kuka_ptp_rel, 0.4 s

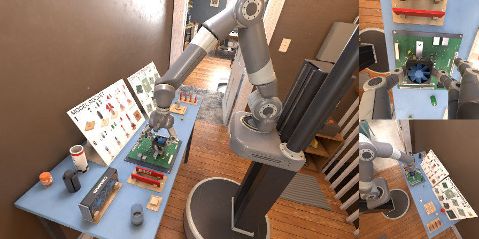R joints -8 24 12 122 -20 38 17, 490 142 101, 3 0 -100, 100 1 3, 52, tips 0 -39 176, 30 94 176, 0 36 178, -30 94 176. Torso joints 735. Base. Camera 283 764 672, 16 -82 -55, -96 -26 11

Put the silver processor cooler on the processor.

PTP_REL {A1 -0.12, A2 0.29, A3 -0.11, A4 0.15, A5 0.01, A6 -0.49, A7 0.26}
GRIP(37.2)
